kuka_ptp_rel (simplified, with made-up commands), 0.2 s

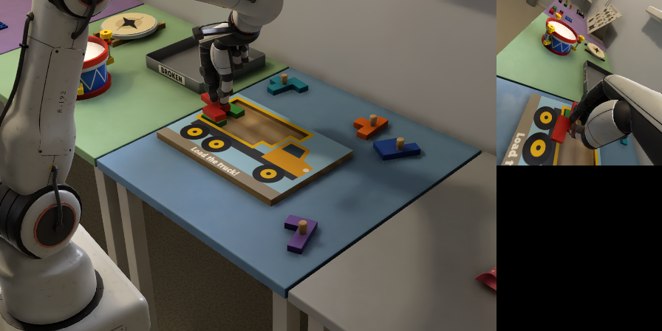R joints -12 16 101 24 66 -107, 568 241 96, -2 -1 -100, 18 98 -1, 5, tips 22 53 176, 33 76 178, 9 81 178, -14 59 80, -31 59 72. Torso joints 328. Base. Camera -196 -945 870, 47 68 -56, 81 -59 -2

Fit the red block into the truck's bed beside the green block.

PTP_REL {A1 0.56, A2 6.61, A3 -9.05, A4 -2.11, A5 4.35, A6 -2.11}
GRIP(0.0)
SET_ring({ring_x -0.3, ring_y 1.5, ring_z -0.7})
